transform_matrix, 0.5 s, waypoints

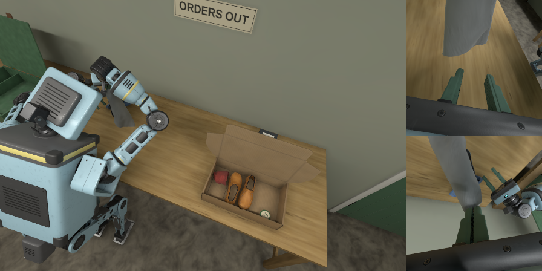R 460 -96 397, 36 41 -84, -60 79 13, 2. L 502 55 178, -29 -76 -57, -94 35 1, 36. Base. Camera -200 -740 1071, 60 11 -79, 26 -96 6
right matrix: -0.720 -0.595 0.358 0.460 -0.452 0.793 0.410 -0.096 -0.527 0.133 -0.839 0.397; gripper: 0.002
left matrix: -0.197 -0.936 -0.293 0.502 -0.539 0.353 -0.765 0.055 0.819 0.007 -0.574 0.178; gripper: 0.036
base: 0.000 0.000 0.000

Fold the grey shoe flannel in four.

right matrix: -0.719 -0.596 0.358 0.460 -0.452 0.792 0.410 -0.096 -0.528 0.133 -0.839 0.397; gripper: 0.000
